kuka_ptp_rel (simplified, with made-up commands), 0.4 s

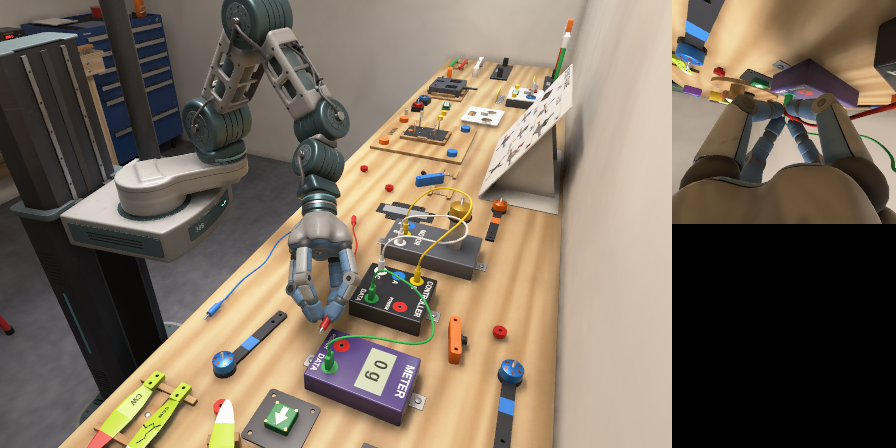R joints -43 64 27 122 40 -8 -16, 529 -249 84, 25 -78 -58, 90 -3 43, 15, tips 0 -13 156, 17 0 157, 0 20 157, -11 0 155. Torso joints 576. Base. Camera 677 -719 570, -22 81 -55, 96 26 1

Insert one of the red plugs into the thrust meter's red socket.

PTP_REL {A1 2.40, A2 5.91, A3 -7.03, A4 -1.95, A5 -15.22, A6 7.93, A7 27.93}
GRIP(0.0)
SET_thumb({thumb_x 0.0, thumb_y 5.7, thumb_z -3.0})
SET_index({index_x -9.9, index_y 0.0, index_z -3.9})
SET_middle({middle_x 0.0, middle_y -9.2, middle_z -3.8})
SET_ring({ring_x 8.7, ring_y 0.0, ring_z -4.2})
